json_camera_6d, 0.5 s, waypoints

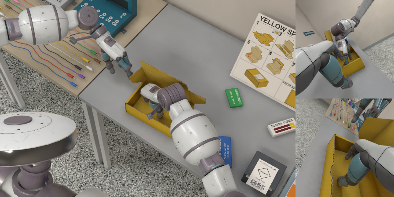R 20 34 1715, 8 49 87, -56 -70 45, 47, tips 21 11 153, 22 103 154, 9 54 89. L -108 -103 1675, 24 73 64, -76 -27 59, 53, tips 21 -8 153, 21 -108 155, 9 -54 92. Base. Camera 1483, 0 -54 -84
{"right": {"position": [0.020, 0.034, 1.715], "rotation": [-0.826, 0.518, -0.222, -0.558, -0.699, 0.446], "gripper": 0.047, "thumb": [0.021, 0.011, 0.153], "index": [0.022, 0.103, 0.154], "middle": [0.009, 0.054, 0.089]}, "left": {"position": [-0.108, -0.103, 1.675], "rotation": [-0.606, 0.625, -0.493, -0.760, -0.270, 0.591], "gripper": 0.053, "thumb": [0.021, -0.008, 0.153], "index": [0.021, -0.108, 0.155], "middle": [0.009, -0.054, 0.092]}, "base": [0.000, 0.000, 0.000]}

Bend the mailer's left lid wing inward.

{"right": {"position": [0.029, 0.019, 1.660], "rotation": [-0.833, 0.510, -0.214, -0.547, -0.703, 0.455], "gripper": 0.053, "thumb": [0.022, 0.009, 0.153], "index": [0.021, 0.109, 0.154], "middle": [0.009, 0.054, 0.092]}, "left": {"position": [-0.123, -0.070, 1.657], "rotation": [-0.610, 0.626, -0.485, -0.758, -0.283, 0.588], "gripper": 0.047, "thumb": [0.021, -0.011, 0.153], "index": [0.021, -0.105, 0.155], "middle": [0.009, -0.054, 0.093]}, "base": [0.000, 0.000, 0.000]}
